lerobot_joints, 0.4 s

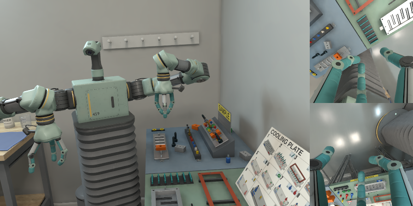R joints 99 49 -84 104 -125 126 77, 481 -261 1090, 0 1 -100, -41 91 1, 72, tips 0 -76 147, 24 14 147, -24 14 146. L joints 112 53 -80 122 -112 132 3, 368 240 1172, 1 -1 -100, 92 -38 1, 37, tips 0 56 147, 10 -6 147, -10 -6 147. Torso joints 400. Base. Camera 1400 -195 1502, -91 34 -25, 36 93 -6
{"right_j1.pos": 99.2, "right_j2.pos": 48.7, "right_j3.pos": -83.7, "right_j4.pos": 103.6, "right_j5.pos": -125.1, "right_j6.pos": 125.9, "right_j7.pos": 77.3, "right_grip.pos": 51, "right_thumb_x.pos": 0.0, "right_thumb_y.pos": -75.6, "right_thumb_z.pos": 146.6, "right_index_x.pos": 24.5, "right_index_y.pos": 14.3, "right_index_z.pos": 146.5, "right_middle_x.pos": -24.5, "right_middle_y.pos": 14.2, "right_middle_z.pos": 146.5, "left_j1.pos": 112.5, "left_j2.pos": 52.8, "left_j3.pos": -80.0, "left_j4.pos": 122.1, "left_j5.pos": -111.8, "left_j6.pos": 132.5, "left_j7.pos": 2.9, "left_grip.pos": 26, "left_thumb_x.pos": 0.0, "left_thumb_y.pos": 56.2, "left_thumb_z.pos": 146.5, "left_index_x.pos": 10.5, "left_index_y.pos": -5.8, "left_index_z.pos": 146.9, "left_middle_x.pos": -10.4, "left_middle_y.pos": -5.8, "left_middle_z.pos": 146.9, "t1.pos": 400.1, "forward.pos": 0.0, "left.pos": 0.0, "turn_left.pos": 0.0}

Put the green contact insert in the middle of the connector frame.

{"right_j1.pos": 99.2, "right_j2.pos": 48.7, "right_j3.pos": -83.8, "right_j4.pos": 103.5, "right_j5.pos": -125.1, "right_j6.pos": 125.9, "right_j7.pos": 77.3, "right_grip.pos": 51, "right_thumb_x.pos": 0.0, "right_thumb_y.pos": -75.9, "right_thumb_z.pos": 145.8, "right_index_x.pos": 24.6, "right_index_y.pos": 14.3, "right_index_z.pos": 146.5, "right_middle_x.pos": -24.6, "right_middle_y.pos": 14.2, "right_middle_z.pos": 146.4, "left_j1.pos": 114.6, "left_j2.pos": 75.8, "left_j3.pos": -81.7, "left_j4.pos": 128.7, "left_j5.pos": -119.7, "left_j6.pos": 142.3, "left_j7.pos": 23.6, "left_grip.pos": 26, "left_thumb_x.pos": 0.0, "left_thumb_y.pos": 56.5, "left_thumb_z.pos": 146.2, "left_index_x.pos": 10.4, "left_index_y.pos": -5.7, "left_index_z.pos": 146.9, "left_middle_x.pos": -10.4, "left_middle_y.pos": -5.7, "left_middle_z.pos": 146.9, "t1.pos": 400.1, "forward.pos": 0.0, "left.pos": 0.0, "turn_left.pos": 0.0}
